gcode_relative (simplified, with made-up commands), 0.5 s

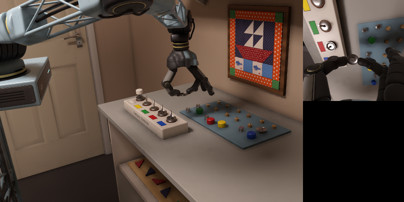R 672 80 122, 1 0 -100, 100 9 1, 25, tips 0 -28 158, 30 100 174, 0 21 160, -30 102 173. Base. Camera 351 -1066 541, 15 93 -35, 98 -19 -8

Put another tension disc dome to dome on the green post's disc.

G91 G1 X-86.7 Y61.8 Z-7.7 A0.1 B0.0 C10.1 S10.6
